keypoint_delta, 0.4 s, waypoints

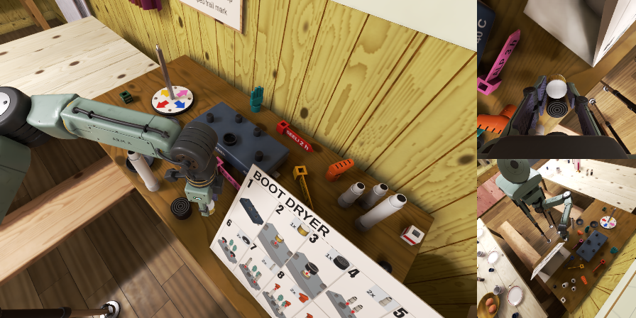R -75 562 239, -1 100 -1, -17 -2 -99, 36. Base. Camera 647, 1 82 57, 100 -2 0

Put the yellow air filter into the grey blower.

R544431624495501494503500502
